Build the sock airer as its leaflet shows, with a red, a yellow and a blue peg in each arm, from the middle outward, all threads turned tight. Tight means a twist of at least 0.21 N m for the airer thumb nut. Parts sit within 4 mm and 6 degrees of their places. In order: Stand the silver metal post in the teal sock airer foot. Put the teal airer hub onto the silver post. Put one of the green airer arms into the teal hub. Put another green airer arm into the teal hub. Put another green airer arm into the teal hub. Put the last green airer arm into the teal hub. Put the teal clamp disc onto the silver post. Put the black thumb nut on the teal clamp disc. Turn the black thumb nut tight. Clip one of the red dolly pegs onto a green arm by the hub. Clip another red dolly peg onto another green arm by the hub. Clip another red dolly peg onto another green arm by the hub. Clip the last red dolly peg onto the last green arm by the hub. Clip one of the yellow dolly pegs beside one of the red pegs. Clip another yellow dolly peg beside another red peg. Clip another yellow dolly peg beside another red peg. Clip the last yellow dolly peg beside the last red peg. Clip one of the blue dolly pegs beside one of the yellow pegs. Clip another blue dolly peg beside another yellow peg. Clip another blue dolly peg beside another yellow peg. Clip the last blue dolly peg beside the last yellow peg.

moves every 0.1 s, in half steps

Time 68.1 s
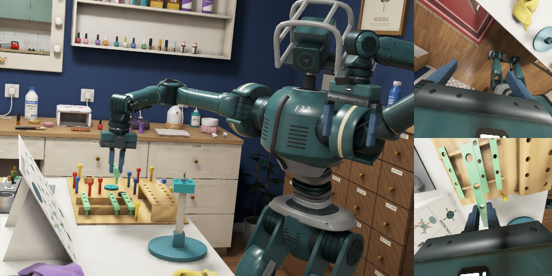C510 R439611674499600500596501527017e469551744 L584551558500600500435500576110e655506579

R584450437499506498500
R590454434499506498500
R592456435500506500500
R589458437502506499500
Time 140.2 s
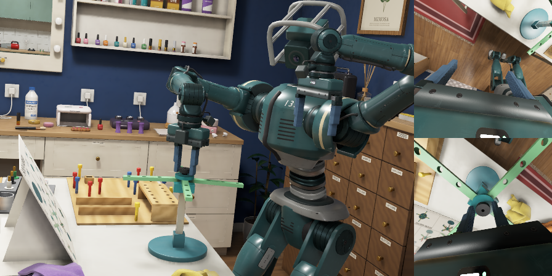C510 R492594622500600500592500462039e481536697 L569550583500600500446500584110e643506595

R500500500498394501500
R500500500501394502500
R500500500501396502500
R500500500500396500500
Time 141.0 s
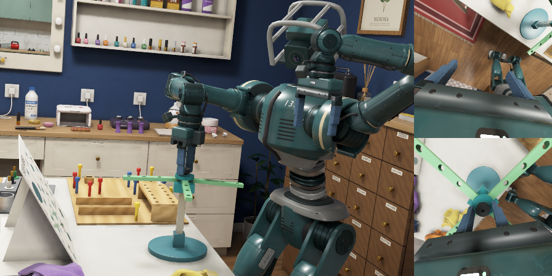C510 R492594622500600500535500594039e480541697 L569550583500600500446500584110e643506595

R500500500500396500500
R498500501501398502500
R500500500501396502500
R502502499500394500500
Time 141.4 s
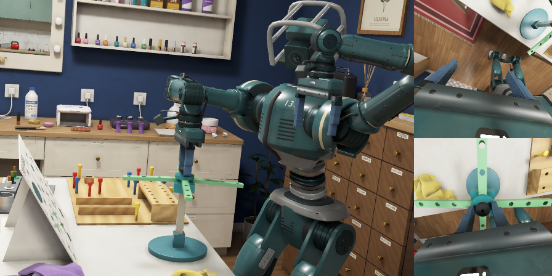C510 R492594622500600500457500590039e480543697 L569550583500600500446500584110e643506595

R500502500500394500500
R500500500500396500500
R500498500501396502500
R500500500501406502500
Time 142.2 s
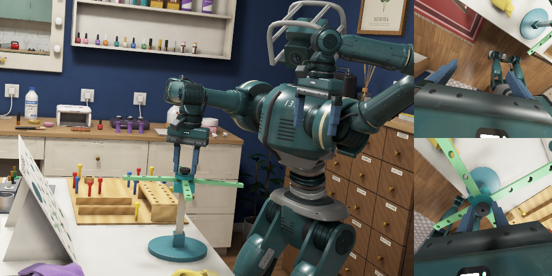C510 R492594622500600500402500517039e480545696 L569550583500600500446500584110e643506595

hold
hold
hold
R500500500500512500500
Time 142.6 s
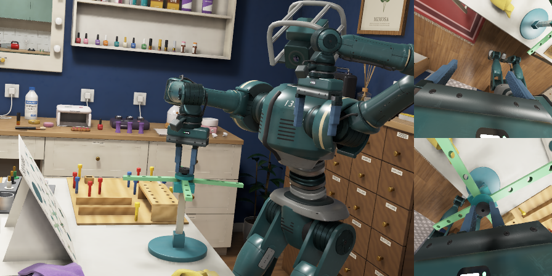C510 R492594622500600500402500519028e480545696 L569550583500600500446500584110e643506595

R500500500500550500500e502490499
R500500500500586500500
R500500500500602500500
R500500500499604498500
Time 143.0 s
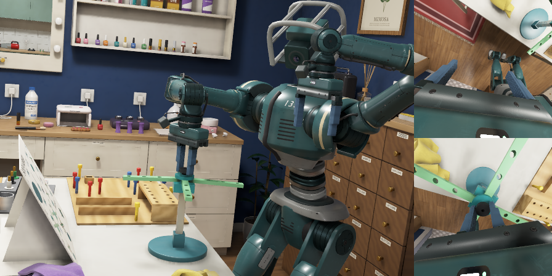C510 R492594622499600500432499574028e480543696 L569550583500600500446500584110e643506595

R500502500499604498500
R500502500499604498500
R500502500499606498500
R499502498499604498500
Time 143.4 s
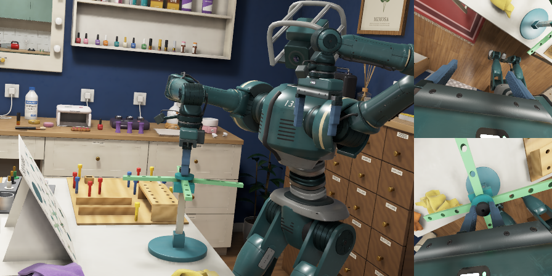C510 R492594622500600500505500600028e480542697 L569550583500600500446500584110e643506595

R501502497499606498500
R502502499500606500500
R500502500498606501500
R500502500498606501500e500488504
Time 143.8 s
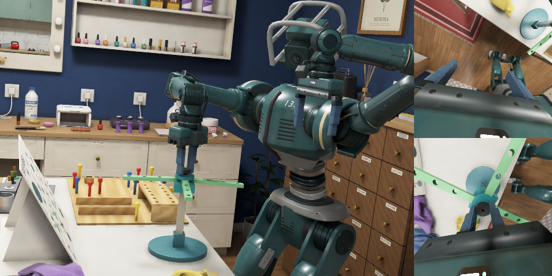C510 R492594622500600500576500565028e480541696 L569550583500600500446500584110e643506595

R499502498499604498500
R499502498500604500500
R500502500498606501500
R500502500498606501500
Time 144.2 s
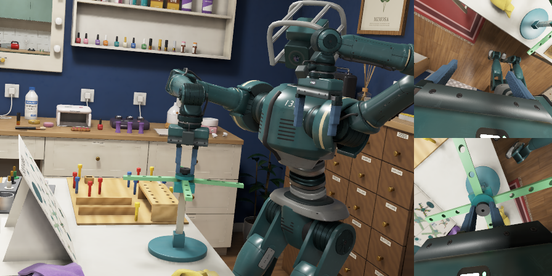C510 R492594622500600500600500491028e481538697 L569551583500600500446500584110e643506595

R500502500500604500500
R500502500500604500500
R500502500500604500500e505482502
R500502500500606500500
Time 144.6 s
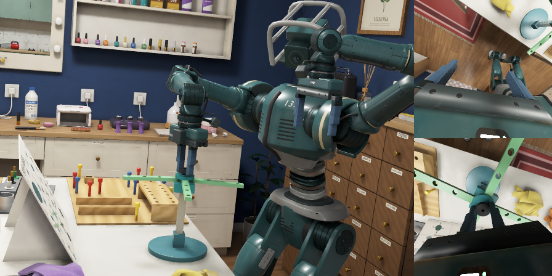C510 R492594622500600500563500422028e482535697 L569551583500600500446500584110e643506595

R500502500500606500500
R500502500499604498500
R500502500499604498500
R502502499500604500500
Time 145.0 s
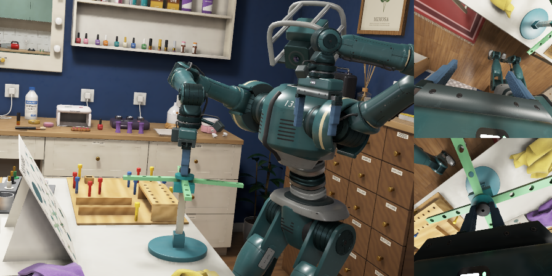C510 R492594623500600500488500401028e482533697 L569550583500600500446500584110e643506595

R501502497500606500500
R499502498499604498500
R500502500499606498500
R500502500499594498500
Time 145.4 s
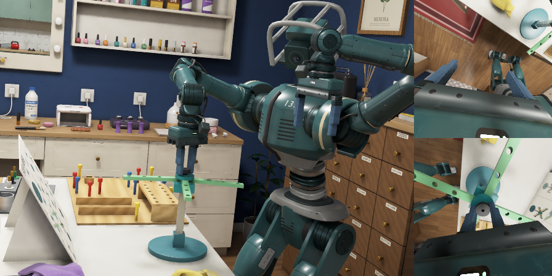C510 R492594622500600500427500431028e484530696 L569550583500600500446500584110e643506595

R500502500500556500500
R500502500500518500500
hold
hold
R499502498500500500510
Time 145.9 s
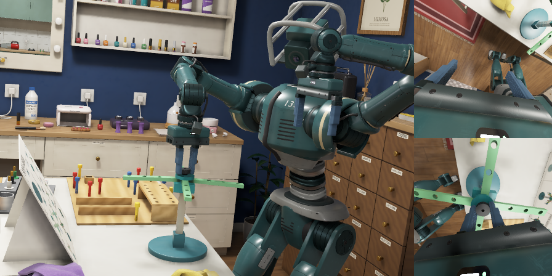C510 R492594622500600500412500452028e484528696 L569550583500600500446500584110e643506595

hold
hold
hold
R500498500500488500500
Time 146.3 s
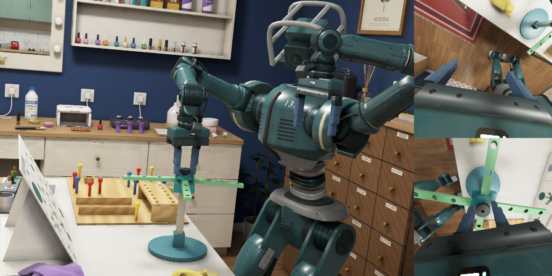C510 R492595622500600500412500452038e485529696 L569550583500600500446500584110e643506595

R500500500500450500500
R500500500500414500500
R501500502500398500500
R500500500498396501500
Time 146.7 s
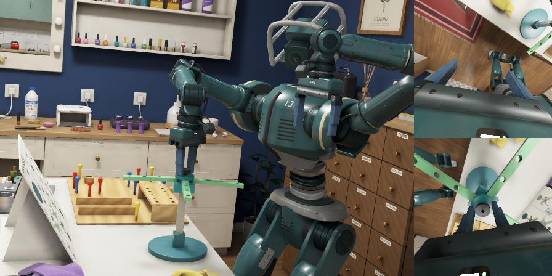C510 R492595622500600500450500413038e483531696 L569550583500600500446500584110e643506595

R500500500498394501500
R500500500501394502500
R500500500501396502500
R500500500500394500500
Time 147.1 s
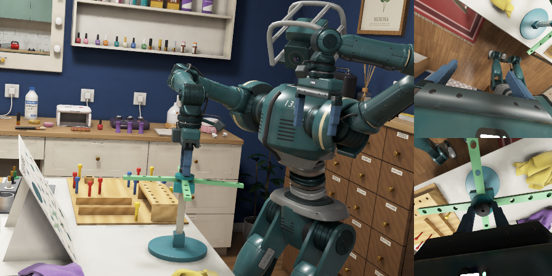C510 R492595622499600500518500402038e482534697 L569550583500600500446500584110e643506595

R500500500500396500500
R500500500500396500500
R500502500500394500500e497508499
R499500498500394500500
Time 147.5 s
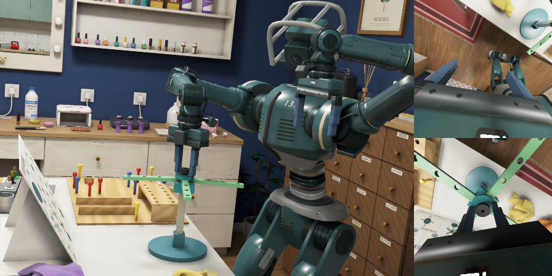C510 R492595622500600500589500453038e481537697 L569550583500600500446500584110e643506595

R498500501499396503500
R500500500499394503500
R500500500500394500500
R500500500502396499500
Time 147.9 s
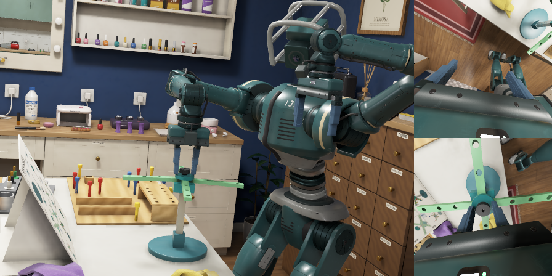C510 R492595622500600500595500531038e480539697 L569550583500600500446500584110e643506595

R500500500500396500500
R500500500500396500500
R500500500501396502500
R500500500500394500500
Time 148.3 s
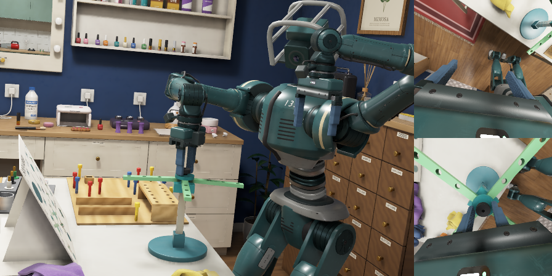C510 R492595622500600500544500590038e480541696 L569550583500600500446500584110e643506595

R500500500500394500500
R498500501500396500500
R500500500500396500500
R500500500501396502500
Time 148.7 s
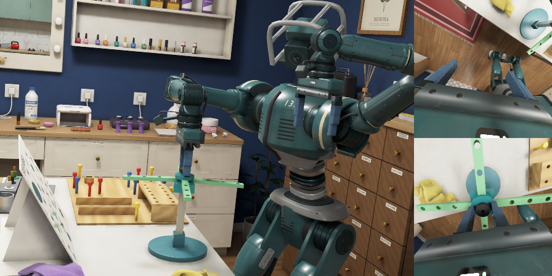C510 R492595622500600500466500594038e480543696 L569550583500600500446500584110e643506595

R500500500499394503500
R502500499500394500500
R500500500500396500500
R500502500500404500500
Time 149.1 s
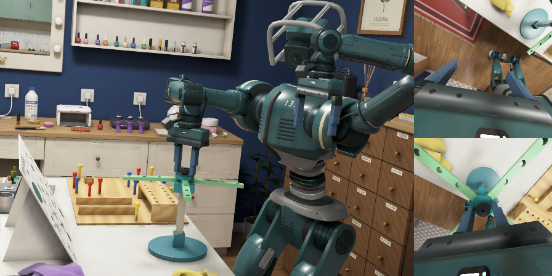C510 R492595622500600500409500541038e480545696 L569550583500600500446500584110e643506595

R500502500500444500500
R500500500
hold
R500500500501500502461
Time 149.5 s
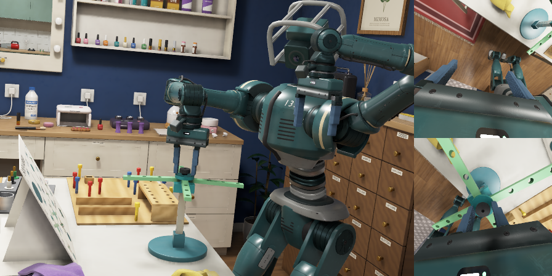C510 R492595622500600500401500517038e479545696 L569550583500600500446500584110e643506595

hold
hold
hold
R500500500500512500500
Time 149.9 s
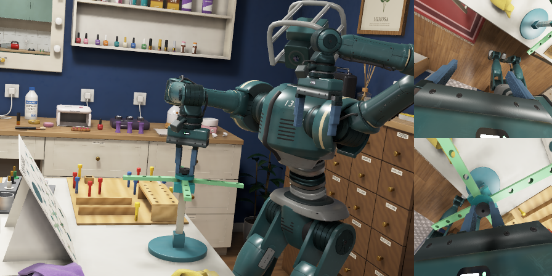C510 R492595622499600500401499517028e480545696 L569550583500600500446500584110e643506595

R500500500499550498500e500492500
R500500500499586498500
R500500500499600498500
R500500500499604498500
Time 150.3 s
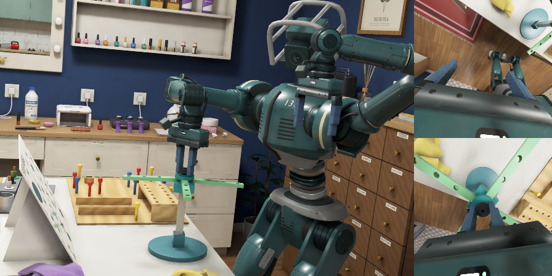C510 R492595622499600500425499566028e480543696 L569550583500600500446500584110e643506595

R500500500499606498500
R500500500499604498500
R502500499499604498500
R502500499499606498500
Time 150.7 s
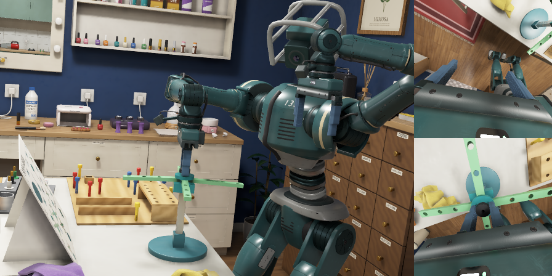C510 R492595622500600501496499600028e480542696 L569550583500600500446500584110e643506595

R502500499497604499500
R499500498497604499500
R499500498497604499500e501488502
R499500498498606501500
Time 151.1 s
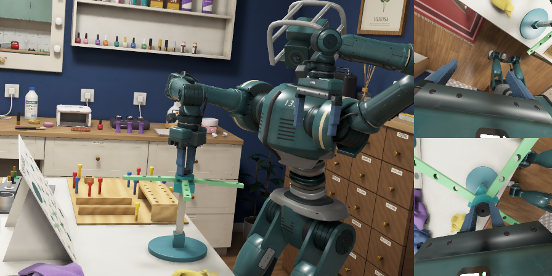C510 R492595622500600501561499579028e480541696 L569550583500600500446500584110e643506595

R500500500498604501500
R500500500498606501500
R499500498498604501500
R499500498500604500500
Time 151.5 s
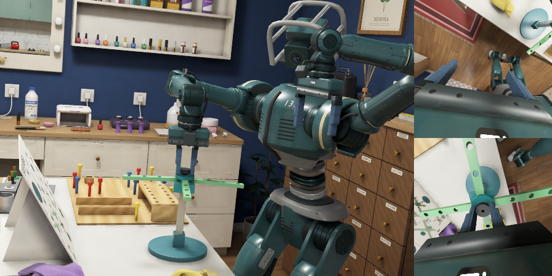C510 R492595622500600500600500503028e481539697 L569550583500600500446500584110e643506595

R499500498500606500500
R500500500498604501500
R500500500498604501500e504482503
R500500500500604500500
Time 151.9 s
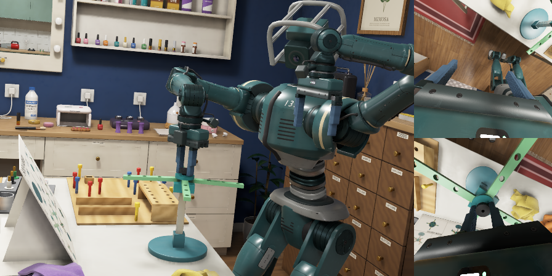C510 R492595622500600500571500430028e481536697 L569551583500600500446500584110e643506595

R499500498500606500500
R500500500500606500500
R500500500500606500500
R500500500500604500500
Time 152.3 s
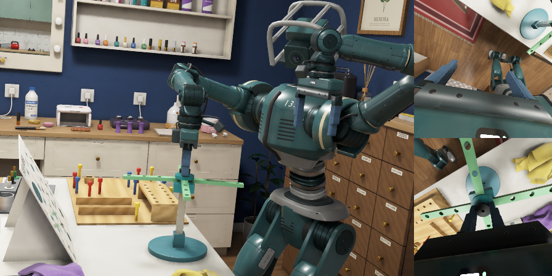C510 R492595622500600500499500400028e482533697 L569550583500600500446500584110e643506595

R500500500499604498500
R500500500499604498500
R500500500500604500500
R500500500500594500500
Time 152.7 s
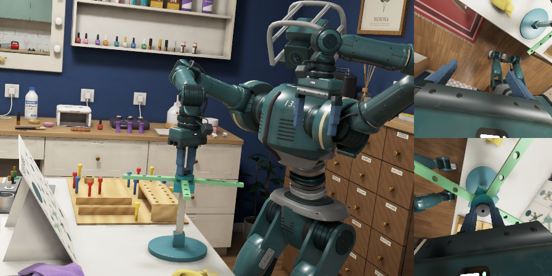C510 R492595622500600501428500431028e484530696 L569550583500600500446500584110e643506595

R500500500500558500500
hold
hold
hold
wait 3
